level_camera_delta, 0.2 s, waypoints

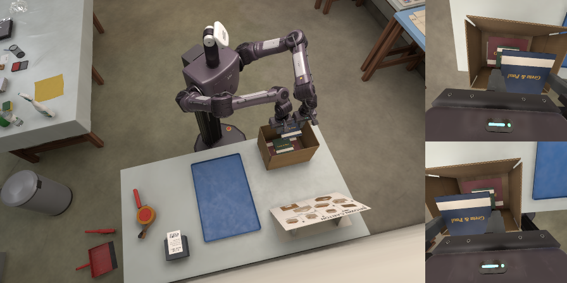R 247 1196 648, 2 100 -7, -98 0 -20, 0. L 371 1194 675, 0 100 -7, -98 -1 -21, 0. Base. Camera 1492, -9 89 45, 99 10 0

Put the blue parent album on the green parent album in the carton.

R506498506500499498500 L497499503499501502500 B500501501
